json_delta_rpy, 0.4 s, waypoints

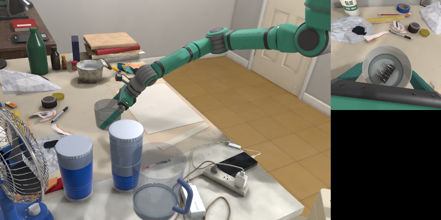R 814 136 40, 60 23 -77, 36 -93 0, 128. Camera 287 1130 775, 21 -83 -52, -95 -30 8

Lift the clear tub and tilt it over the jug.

{"arm": {"position": {"x": 0.6, "y": -0.8, "z": -0.5}, "rotation": {"roll": 0.0, "pitch": -0.2, "yaw": -0.1}, "grip": 0.69}}
